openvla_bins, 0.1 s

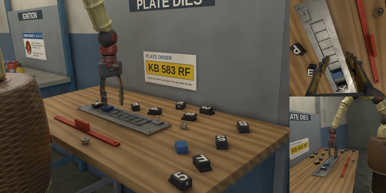R -137 25 1256, 6 96 27, -90 17 -41, 59. Base. Camera 440, -6 -96 -27

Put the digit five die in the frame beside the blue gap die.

136 133 110 129 141 132 135 128 128 128
